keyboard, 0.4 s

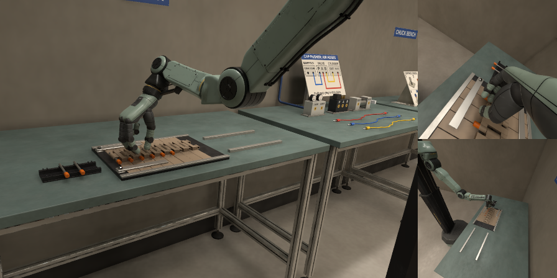R -194 338 963, 13 99 -2, -80 10 -59, 19, tips 20 37 148, 31 75 150, 9 76 150, -13 48 79. Camera 403, 2 30 95, 100 -7 0

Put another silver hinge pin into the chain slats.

> a78 s42 j4
